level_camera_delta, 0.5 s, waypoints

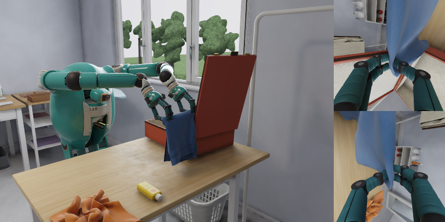R -5 352 1233, 54 71 -44, 56 -70 -44, 4, tips 0 -9 143, 12 13 146, -12 12 145. L 123 352 1378, 56 71 -44, -55 71 45, 4, tips 0 16 145, 12 -6 145, -12 -4 146. Base. Camera 624, 0 25 97, 100 1 0

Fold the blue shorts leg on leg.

R497516500500500500496t500521487i500480491m500482492 L497512501500500500496t500473486i500517491m500519489 B500500500
